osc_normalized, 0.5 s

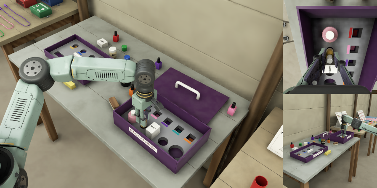R 756 -20 78, 0 0 -100, 100 6 0, 22. Base. Camera 280 -507 914, 48 51 -71, 73 -68 1

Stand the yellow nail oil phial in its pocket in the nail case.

[-0.001, 0.007, -0.012, 0.000, 0.000, 0.000, 0.71, 0.000, 0.000, 0.000]
